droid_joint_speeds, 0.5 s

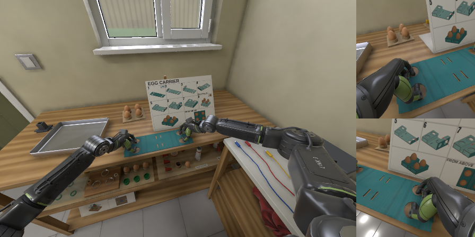R joints 69 52 -85 91 68 -33 56, 579 -177 -2, 0 50 -86, 100 -1 -1, 15, tips 18 27 106, 18 68 108, 6 45 63, -10 43 55, -22 42 50. L joints 50 33 -56 90 48 -53 57, 582 74 -4, -1 -50 -86, -100 1 0, 14, tips 18 -28 106, 18 -68 107, 6 -45 62, -10 -43 55, -22 -42 50. Torso joints 336. Base. Camera 106 -25 518, 76 -22 -61, -28 -96 0

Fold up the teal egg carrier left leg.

[0.00, 0.00, 0.00, 0.00, 0.00, 0.00, 0.00, 0.74, -0.001, -0.007, -0.001, -0.002, 0.003, -0.002, 0.000, -0.002, 0.017, 0.001, -0.005, 0.019, 0.001, -0.006, 0.015, 0.00, 0.00, 0.00, 0.00, 0.00, 0.00, 0.00, 0.68, -0.002, 0.013, -0.001, -0.004, -0.012, -0.001, 0.000, 0.002, 0.019, 0.000, 0.004, 0.022, 0.000, 0.005, 0.014, 0.000, 0.000, 0.000, 0.000]
